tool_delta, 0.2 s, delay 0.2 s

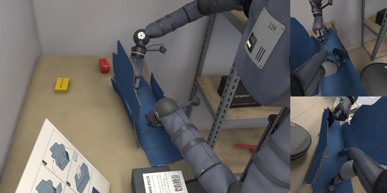R 11 711 939, -8 100 -5, -14 -6 -99, 96, tips 15 -18 119, 24 106 124, 6 106 125, -10 40 67, -21 39 59. L 127 696 681, 23 97 3, 35 -6 -94, 0, tips 33 -78 95, 28 -109 122, 5 -40 64, -10 -37 59, -22 -38 54. Base. Camera 723, 5 63 78, 100 -8 0

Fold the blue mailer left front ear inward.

R502496516503502500500t500500501i500500500m498500503r500500500l500500500 L515483500489510500500t500500500i500499500m500500500r500500501l500500500 B500500500
